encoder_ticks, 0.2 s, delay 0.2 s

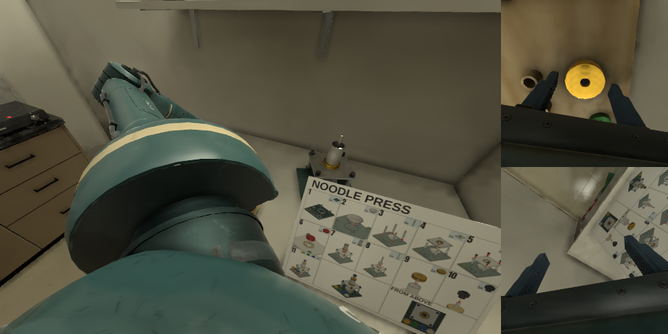R joints 132 27 -115 104 -55 79 -115, 407 -91 360, 0 0 -100, 0 100 0, 110. L joints 63 108 -111 87 -76 44 84, 159 650 39, 1 0 -100, 92 38 1, 74. Torso joints 475. Base. Head 66 42. Camera 63 77 590, 30 69 -66, 92 -40 0
3547,2355,737,3232,1423,2949,744,110,2770,3273,782,3037,1187,2550,3004,74,475,0,0,2048,2804,2521

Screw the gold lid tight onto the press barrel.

3547,2355,737,3232,1423,2949,744,110,2765,3247,755,3017,1204,2519,2999,74,475,0,0,2048,2804,2521
